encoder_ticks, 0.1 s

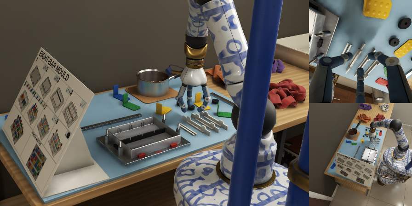R joints -23 25 -47 118 24 47 51, 433 -116 75, 0 -1 -100, 0 -100 1, 44, tips 0 -30 146, 26 15 147, -26 15 146. Torso joints 446. Base. Camera -595 789 701, 74 -53 -41, -57 -82 4
1790,2330,1512,3390,2321,2584,2631,44,0,-30,146,26,15,147,-26,15,146,446,0,0,2048

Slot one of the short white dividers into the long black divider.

1803,2350,1529,3398,2343,2560,2621,35,0,-25,146,22,13,147,-22,13,146,446,0,0,2048
